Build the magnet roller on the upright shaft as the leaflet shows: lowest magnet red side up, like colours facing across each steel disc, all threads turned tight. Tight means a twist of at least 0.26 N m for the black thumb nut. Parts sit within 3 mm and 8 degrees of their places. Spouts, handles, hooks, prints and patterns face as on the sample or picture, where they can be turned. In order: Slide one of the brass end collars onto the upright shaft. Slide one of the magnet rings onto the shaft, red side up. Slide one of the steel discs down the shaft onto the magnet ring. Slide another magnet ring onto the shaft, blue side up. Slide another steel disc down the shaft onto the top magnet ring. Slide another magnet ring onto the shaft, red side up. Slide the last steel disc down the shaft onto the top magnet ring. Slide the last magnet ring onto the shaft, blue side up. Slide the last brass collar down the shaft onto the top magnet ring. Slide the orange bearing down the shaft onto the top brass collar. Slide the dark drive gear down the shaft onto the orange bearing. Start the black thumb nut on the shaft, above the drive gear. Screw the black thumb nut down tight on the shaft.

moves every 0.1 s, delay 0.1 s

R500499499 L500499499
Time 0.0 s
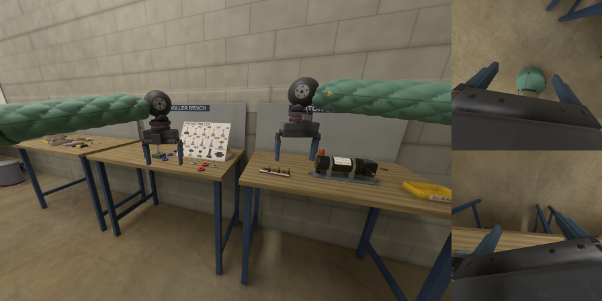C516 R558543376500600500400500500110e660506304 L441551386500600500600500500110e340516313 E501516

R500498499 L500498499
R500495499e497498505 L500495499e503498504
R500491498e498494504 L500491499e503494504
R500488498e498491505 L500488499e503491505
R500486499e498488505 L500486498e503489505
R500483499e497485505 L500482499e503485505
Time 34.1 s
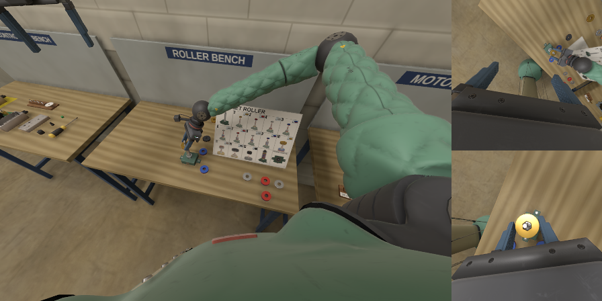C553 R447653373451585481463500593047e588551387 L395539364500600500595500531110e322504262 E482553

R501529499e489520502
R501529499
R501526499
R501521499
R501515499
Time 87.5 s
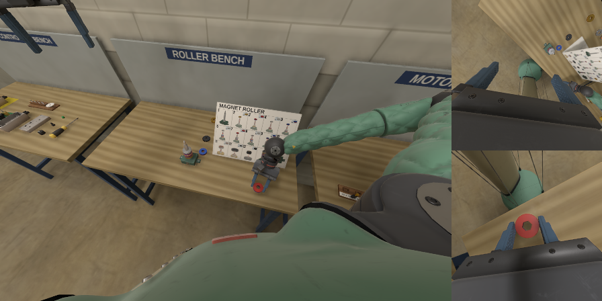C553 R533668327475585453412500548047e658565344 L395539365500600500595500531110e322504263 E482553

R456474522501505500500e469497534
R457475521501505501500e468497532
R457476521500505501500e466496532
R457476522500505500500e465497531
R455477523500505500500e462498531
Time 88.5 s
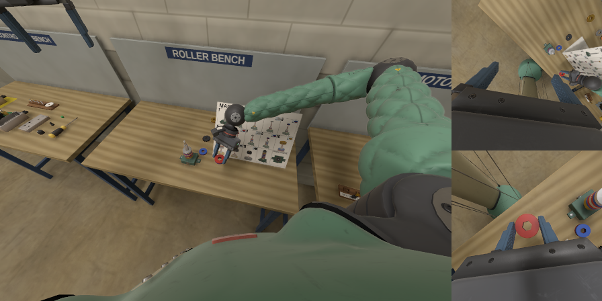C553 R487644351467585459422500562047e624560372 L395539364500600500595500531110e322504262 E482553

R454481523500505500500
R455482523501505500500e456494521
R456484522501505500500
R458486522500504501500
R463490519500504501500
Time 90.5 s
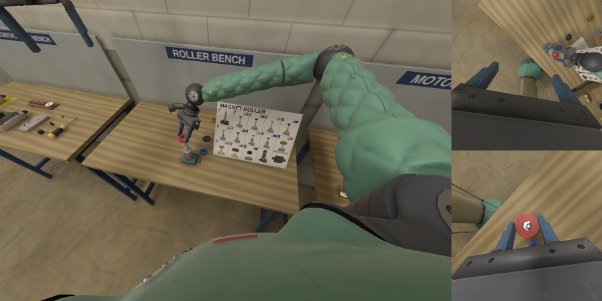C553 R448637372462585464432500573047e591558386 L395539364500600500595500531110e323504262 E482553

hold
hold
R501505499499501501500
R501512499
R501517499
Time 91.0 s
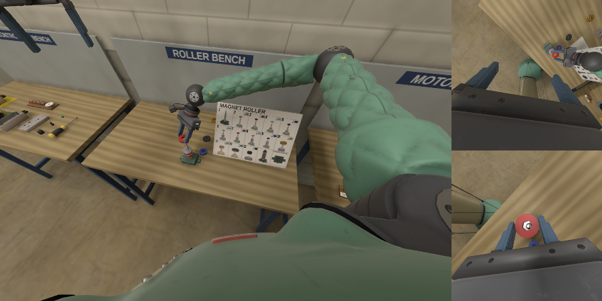C553 R448639372461585464432500574047e592560386 L395539364500600500595500531110e323504262 E482553

R501519499
R501518499
R501515499
R501514499
R501515499
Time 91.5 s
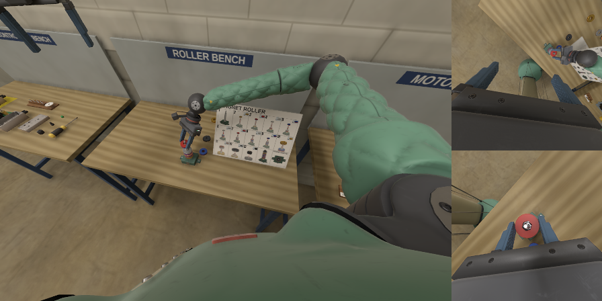C553 R447649372461585464432500574047e590565385 L395539364500600500595500531110e323504262 E482553

R501519499e493513500
R501518499e493512500
R501514499e493511500
R501509499e495510500
R501503499e496507500
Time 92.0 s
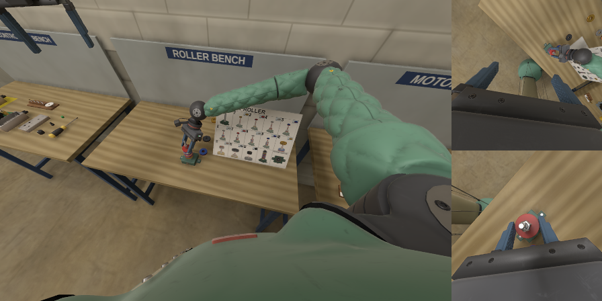C553 R447658372461585464432500574047e589569385 L395539364500600500595500531110e323504262 E482553

Re496506500
hold
R501500499
R501500499500500500515
hold
hold
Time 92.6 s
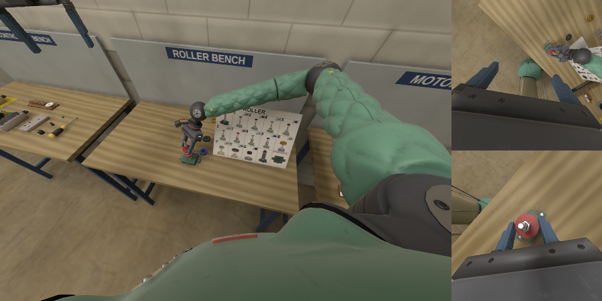C553 R447658373461584464433500574051e589570385 L395539364500600500595500531110e323504262 E482553

hold
hold
hold
hold
R503494504501501500500
R504489510502501499500
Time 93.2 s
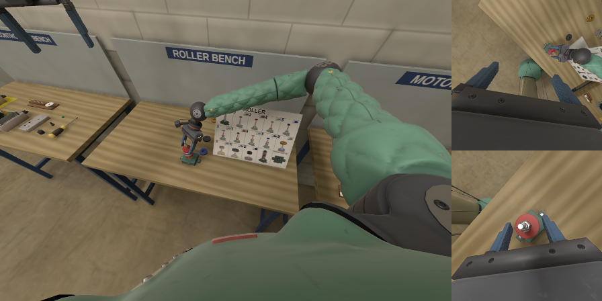C553 R447658372461585464433500574062e589570385 L395539364500600500595500531110e323504262 E482553

R505484517502501498500
R505480525503501497500
R505477534503502497500e492483504
R505474541504502496500e491482504
R507474545504502495500e492486503
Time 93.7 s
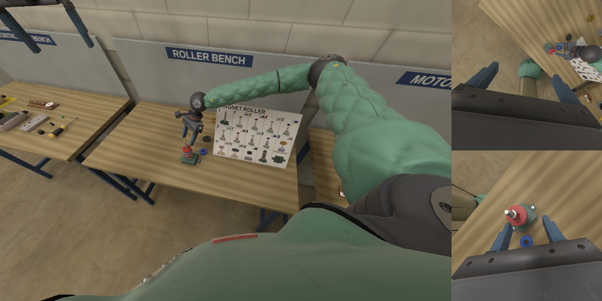C553 R449649386464588469435500576062e589560386 L395539364500600500595500531110e323504262 E482553

R509475547504502495500e491486503
R513478548504503495500
R516478549505503495500
R520482548504502495500
R523485546504502495500
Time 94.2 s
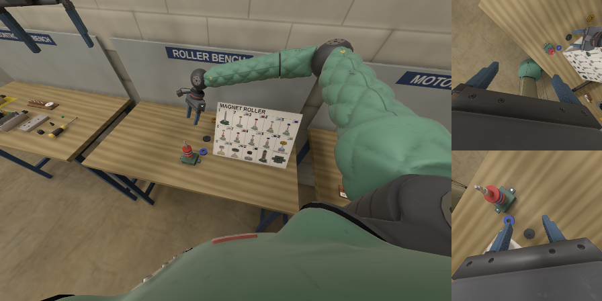C553 R455637412471593477438500578062e589552387 L395539364500600500595500531110e323504262 E482553

R528489544504503495500e496492502
R533492544505503495500
R537497540505502495500
R541503537504502494500
R544508531504502495500
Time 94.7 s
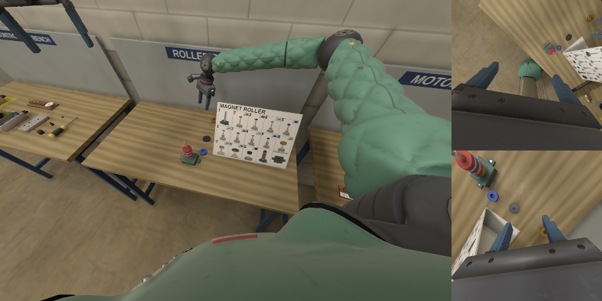C553 R471634435479597485441500581062e593548385 L395539364500600500595500531110e323504261 E482553

R546513527504502495500e507504498
R548519522504503495500
R547522517504503494500
R545527512504502494500
R542530509504502495500
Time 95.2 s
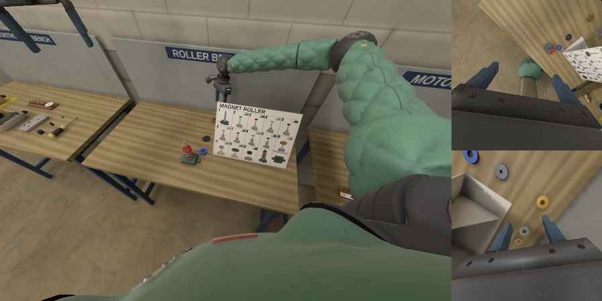C553 R495643448488599492445500583062e603550382 L395539364500600500595500531110e322504261 E482553

R539534505503502495500
R534534503503502495500e501513499
R526532501503502495500e496512501
R519531500503502496500e490514504
R512527499502502497500
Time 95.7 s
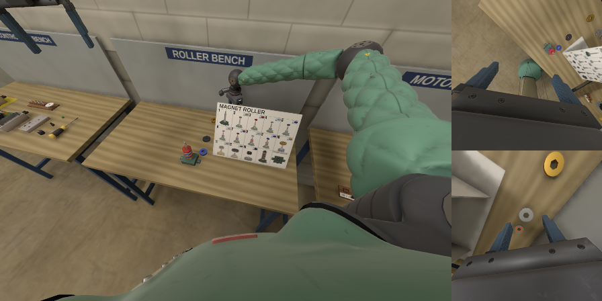C553 R512661451496600498448500585062e607555380 L395539364500600500595500531110e322504262 E482553

R507521499502501497500
R504516498
R502510498501500499500
R501505499
hold
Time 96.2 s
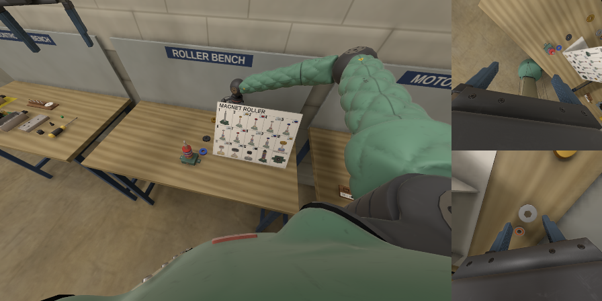C553 R515671450500600500449500586062e606558381 L395539364500600500595500531110e322504261 E482553

hold
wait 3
R499498498
hold
hold
R501498499
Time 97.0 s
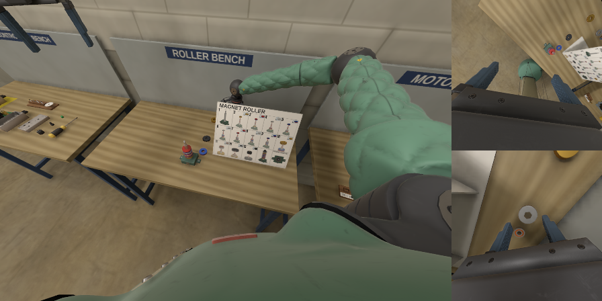C553 R515671450500600500449499586062e606558381 L395539364500600500595500531110e322504262 E482553

hold
R500499499
R500506500
R500514501500500499500
R500519501
R500520500
R501517499
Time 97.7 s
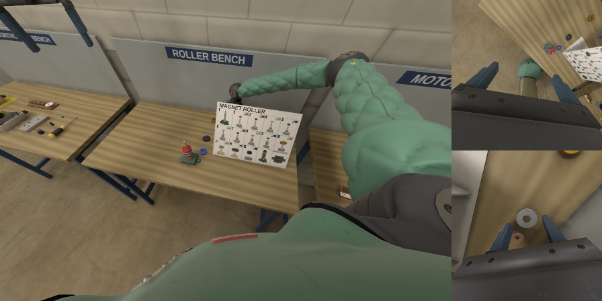C553 R515679451500600500449500586062e603562382 L395539364500600500595500531110e322504262 E482553

R501511499
R500505499
hold
hold
R501498499500500500460
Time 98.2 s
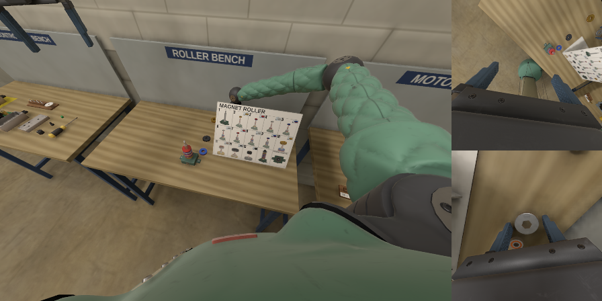C553 R515683451500600500449500586062e602564382 L395539364500600500595500531110e322504261 E482553

R501499499500500500460
R500499499500501500460
R500499499500500500490
R500499499500500500490
R501499499500500500490
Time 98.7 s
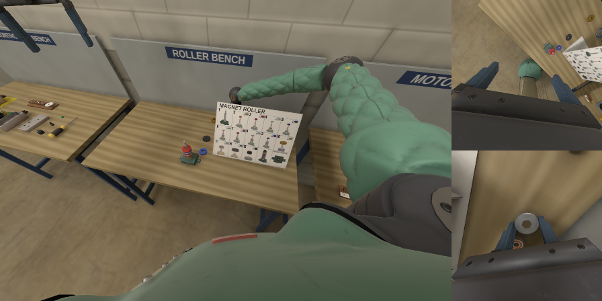C553 R515683451501600500450500586047e602564382 L395539364500600500595500531110e322504262 E482553

hold
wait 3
R497493499
R492486498500499500500
R483480498500498500500
R475477497500497500500e477493508
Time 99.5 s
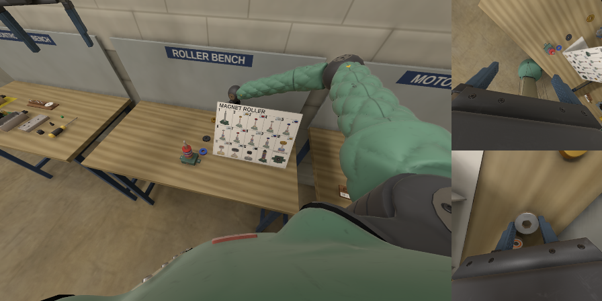C553 R511679451500600500448500586047e600563382 L395539364500600500595500531110e322504261 E482553

R465474495500496500500
R458472492500496500500
R456474487500496500500
R454472484500495501500
R455473481500495500500
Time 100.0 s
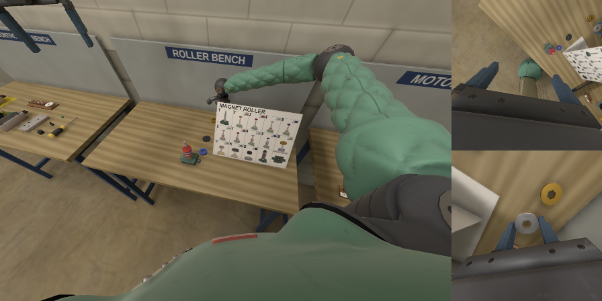C553 R490666446500600500442500581047e589557386 L395539364500600500595500531110e323504261 E482553

R456473478500495500500e465491508
R458474474500496500500
R461474471500496501500
R464476467500495500500
R466475466500495500500
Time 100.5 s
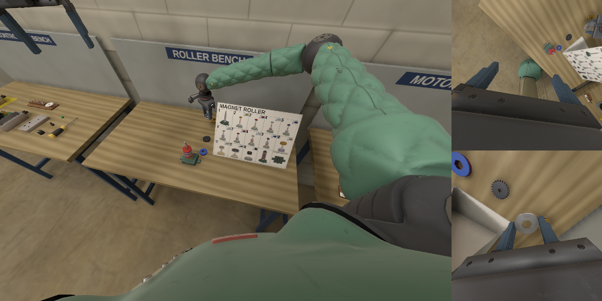C553 R468654432500600500435500576047e578550389 L395540363500600500595500531110e323504261 E482553

R468475461500496500500
R472476458499496501500e480490502
R475477455499495501500e480490502
R479479454500495500500
R483479453500496500500
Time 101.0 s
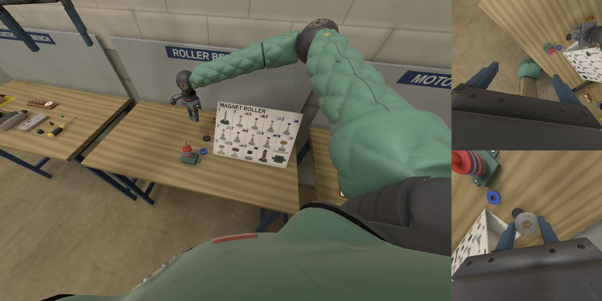C553 R453641410500600500429500570047e571542389 L396539364500600500595500531110e323504262 E482553

R487483448499496500500
R491485449499495500500
R495487451500495500500
R498491456500496500500e490495500
R500495461500497500500
